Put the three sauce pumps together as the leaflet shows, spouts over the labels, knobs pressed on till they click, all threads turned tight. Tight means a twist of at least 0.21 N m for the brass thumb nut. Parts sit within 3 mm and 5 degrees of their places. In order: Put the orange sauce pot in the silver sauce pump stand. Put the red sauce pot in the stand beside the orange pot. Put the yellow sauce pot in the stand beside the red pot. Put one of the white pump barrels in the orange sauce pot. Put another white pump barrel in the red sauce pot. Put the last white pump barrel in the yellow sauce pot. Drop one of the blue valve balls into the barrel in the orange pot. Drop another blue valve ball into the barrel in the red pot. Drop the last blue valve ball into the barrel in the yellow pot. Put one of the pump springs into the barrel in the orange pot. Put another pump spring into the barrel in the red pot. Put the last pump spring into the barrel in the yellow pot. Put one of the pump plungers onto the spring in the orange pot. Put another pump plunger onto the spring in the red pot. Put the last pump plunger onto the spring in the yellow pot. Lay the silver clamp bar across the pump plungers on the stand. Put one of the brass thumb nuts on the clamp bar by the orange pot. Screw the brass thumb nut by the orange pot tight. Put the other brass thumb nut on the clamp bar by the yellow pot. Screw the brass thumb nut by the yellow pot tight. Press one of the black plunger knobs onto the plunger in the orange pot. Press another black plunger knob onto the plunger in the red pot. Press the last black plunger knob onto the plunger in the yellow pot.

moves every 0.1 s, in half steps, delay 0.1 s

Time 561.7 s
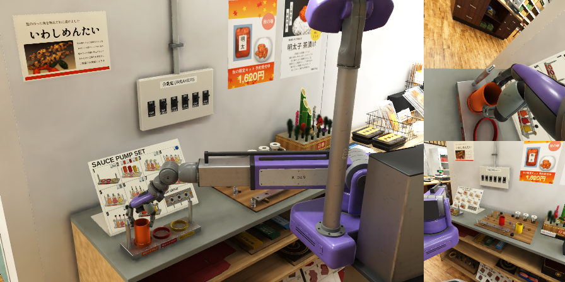C521 R437705582501600500401501513048t516514622i524578623m505576623r492528564l483531556e490653580

R502506500
hold
R502498500
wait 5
Rt500520496i499488499m501489498r500500499
R502500500t500506500i500497500m500497500
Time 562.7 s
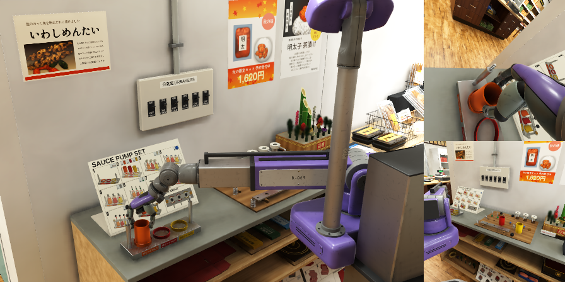C521 R437706582501600500401501513047t515514622i524578623m505577623r492528564l483531556e490654580

Rt500499500i500501500m499500500r499500500l499500500
R502498502m499500500r499500500l499500500
R502494502t501500500i500501500m500501500r500500499l501500500
R502486500t500499500r501500500l501500500
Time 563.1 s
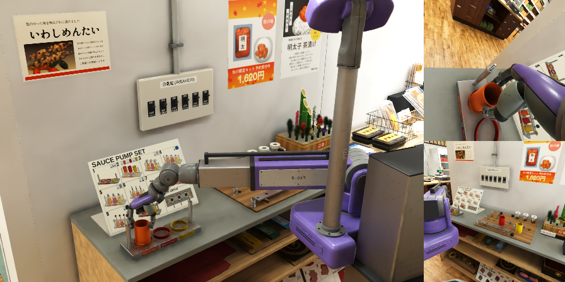C521 R437706582501600500401501513051t515513622i524580623m505578624r492528564l482531556e490654580

R502470500t500497500i500503500m500503500
R502458500t500494499i500507500m500507499r500500503l500500505
R502466500t500493499i500509499m501510499r499501506
Rt500496499l500501510
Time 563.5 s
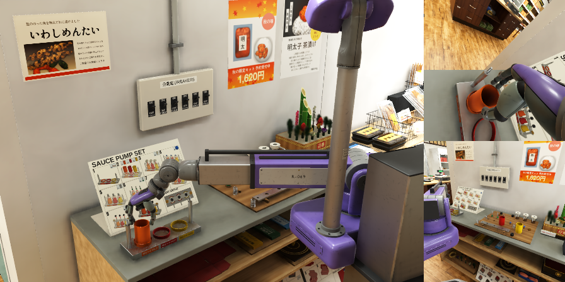C521 R437702582501600500401501513057t515509622i524583623m505582623r493528565l483531557e490651580

Rt500499500i500503500r499502509l500500505
Rl500500506
Rr500502504l500500505
R508494506t500499500i500501500m500501500r500501503l500502506
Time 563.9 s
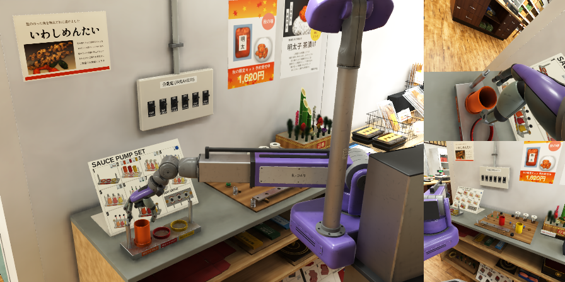C521 R437700582501600500401501513068t515506622i524589623m506589623r491530575l483531565e490649580

R515484517
R532474536l500501502
R549470555l500500501
R564470570l500500501
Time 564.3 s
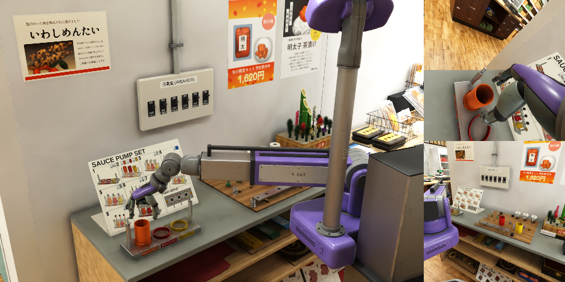C521 R440697585501600500401501513070t515505622i524590623m506590623r492531578l482532570e493647583

R573472580
R579474587
R579476589500502500500
R579476589
